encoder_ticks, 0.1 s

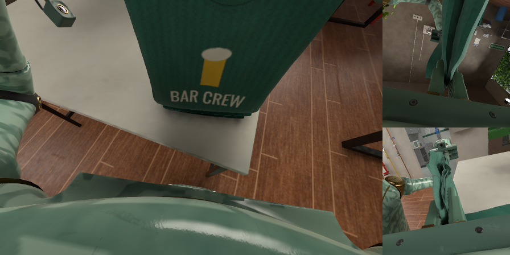R joints 81 56 -33 123 -60 56 -44, 439 -92 335, 0 100 -8, 100 0 -3, 8. L joints 70 44 -15 125 141 -69 3, 436 101 339, 2 -100 -5, 100 2 -4, 8. Torso joints 165. Base. Head 8 66. Camera 209 8 372, 40 6 -91, 14 -99 0
2969,2682,1667,3453,1365,2688,1550,8,2842,2551,1876,3468,3648,1260,2080,8,165,0,0,2048,2140,2798

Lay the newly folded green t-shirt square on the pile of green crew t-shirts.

2961,2672,1649,3429,1362,2700,1546,5,2832,2549,1862,3444,3657,1247,2075,5,165,0,0,2048,2140,2798
